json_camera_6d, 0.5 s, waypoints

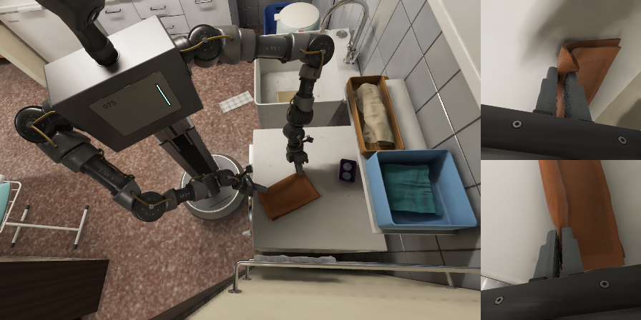R 108 135 1023, 85 28 44, 29 46 -84, 5. L 274 54 1037, 25 81 53, 29 46 -84, 10. Base. Camera 1042, -12 -39 -91
{"right": {"position": [0.108, 0.135, 1.023], "rotation": [0.440, -0.843, -0.309, 0.288, 0.459, -0.841], "gripper": 0.005}, "left": {"position": [0.274, 0.054, 1.037], "rotation": [0.923, -0.367, 0.119, 0.290, 0.457, -0.841], "gripper": 0.010}, "base": [0.000, 0.000, 0.000]}

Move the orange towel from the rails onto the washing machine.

{"right": {"position": [0.101, 0.124, 1.041], "rotation": [0.446, -0.835, -0.321, 0.297, 0.477, -0.827], "gripper": 0.006}, "left": {"position": [0.268, 0.043, 1.055], "rotation": [0.922, -0.369, 0.119, 0.298, 0.477, -0.827], "gripper": 0.009}, "base": [0.000, 0.000, 0.000]}
